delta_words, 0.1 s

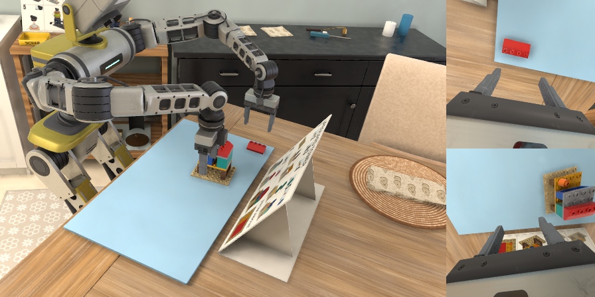R 13 680 887, 0 100 0, 30 0 95, 73. L 187 748 1218, 0 100 0, -90 0 43, 80. Base. Camera 835, 5 58 81, 100 -8 0

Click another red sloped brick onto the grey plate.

R left 20 down 4 near 49 tipaway 0 L down 13 near 35 tipaway 0 B500500500
